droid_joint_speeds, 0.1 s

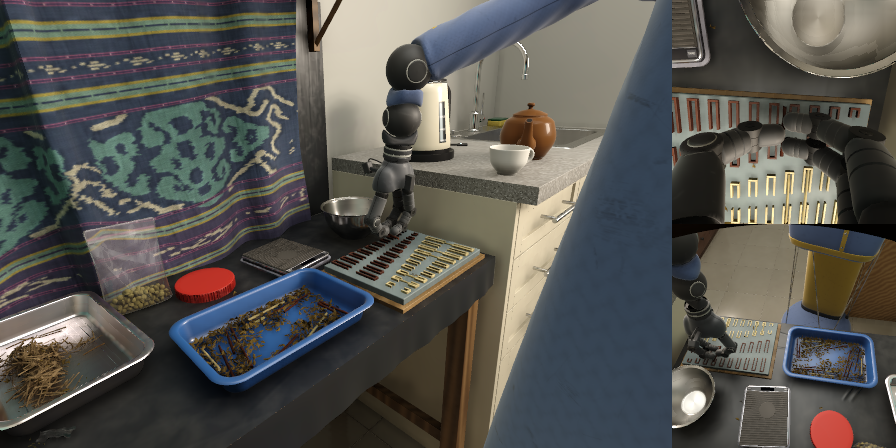R joints 112 38 -124 114 -61 1 -122, 735 -192 54, 13 4 -99, 27 -96 -1, 0, tips 0 -10 159, 15 8 161, -15 8 160. Torso joints 567. Base. Camera 49 311 385, 83 -45 -34, -48 -87 -4

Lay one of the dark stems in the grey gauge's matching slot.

[-0.02, 0.02, -0.04, -0.02, 0.00, -0.03, -0.10, 1.00, 0.000, 0.000, 0.000, 0.000, 0.000, 0.000, 0.000, 0.000, 0.000, 0.001, 0.000, 0.000, 0.00]
